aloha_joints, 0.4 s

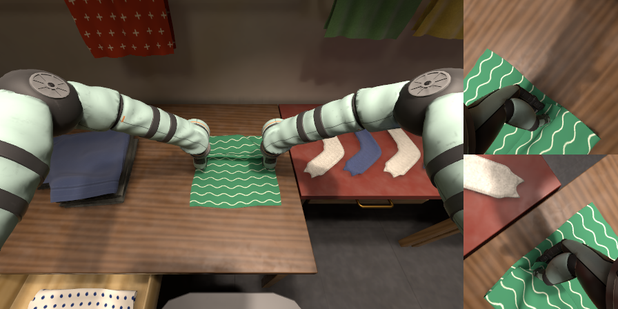R joints 104 35 -123 83 97 -42 -98, 602 -123 788, 81 7 -59, -58 -5 -81, 0, tips 12 39 102, 18 47 106, 3 45 105. L joints 104 31 -122 81 99 -43 -97, 601 101 787, 81 -8 -59, 59 -6 81, 0, tips 13 -36 104, 18 -47 106, 3 -45 105. Torso joints 213. Base. Head 0 41. Camera 162 0 1330, 63 0 -78, 0 -100 0
[1.815, 0.545, -2.135, 1.418, 1.721, -0.758, -1.691, 0.00, 0.013, -0.036, 0.104, 0.018, -0.047, 0.106, 0.003, -0.045, 0.105, 1.807, 0.605, -2.140, 1.452, 1.690, -0.739, -1.704, 0.00, 0.012, 0.039, 0.102, 0.018, 0.047, 0.106, 0.003, 0.045, 0.105, 0.213, 0.000, 0.000, 0.000, -0.001, 0.722]

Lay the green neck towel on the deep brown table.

[1.815, 0.545, -2.134, 1.416, 1.723, -0.759, -1.694, 0.08, 0.013, -0.031, 0.105, 0.018, -0.048, 0.105, 0.003, -0.048, 0.105, 1.807, 0.606, -2.139, 1.451, 1.693, -0.740, -1.707, 0.11, 0.013, 0.029, 0.104, 0.018, 0.049, 0.105, 0.003, 0.049, 0.105, 0.213, 0.000, 0.000, 0.000, -0.001, 0.720]
